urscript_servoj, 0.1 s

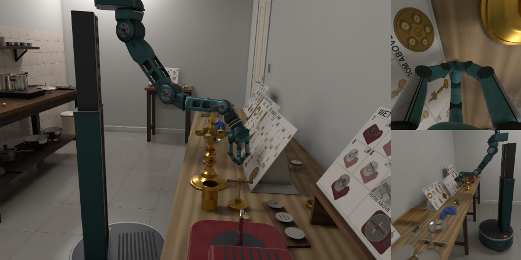R joints 35 32 58 -13 -48 -155, 526 -332 74, 9 -1 -100, -59 80 -6, 0, tips 0 -10 152, 6 3 151, -8 5 152. Torso joints 774. Base. Camera 53 -1450 535, 23 94 -26, 97 -23 4
servoj([0.6155, 0.5552, 1.0094, -0.2352, -0.8328, -2.7098])
rq_move(255)
set_thumb([0.000, -0.010, 0.152])
set_index([0.006, 0.003, 0.151])
set_middle([-0.008, 0.005, 0.152])
set_torso([0.774])
set_base([0.000, 0.000, 0.0000])

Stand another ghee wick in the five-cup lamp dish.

servoj([0.6051, 0.5423, 1.2015, -0.2096, -1.0104, -2.7529])
set_thumb([0.000, -0.001, 0.148])
set_index([-0.002, 0.000, 0.147])
set_middle([0.002, -0.002, 0.146])
set_base([0.000, 0.000, 0.0001])
